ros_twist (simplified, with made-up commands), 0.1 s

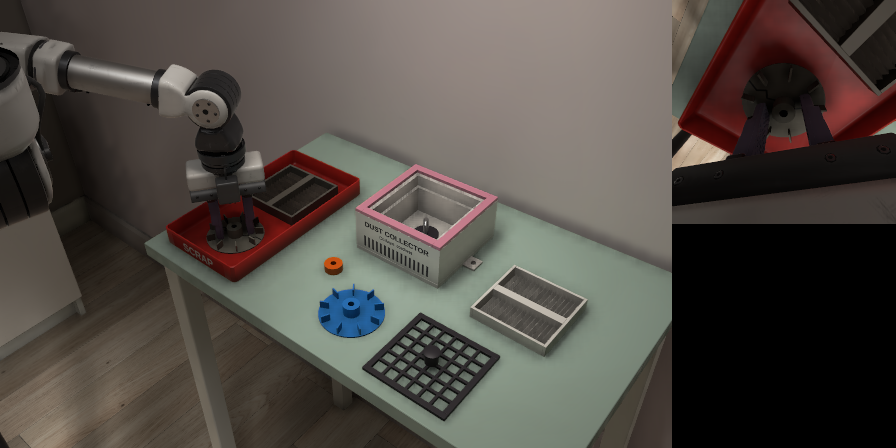R 557 121 20, 0 1 -100, 89 -46 -1, 36. Base. Camera 169 -662 674, 48 63 -61, 78 -63 -5

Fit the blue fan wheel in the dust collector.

twist: {linear: {x: 0.000, y: 0.000, z: 0.029}, angular: {x: 0.00, y: 0.00, z: 0.00}}
gripper: {position: 0.036}
cmd_vel: {linear: {x: 0.000, y: 0.000}, angular: {z: 0.00}}
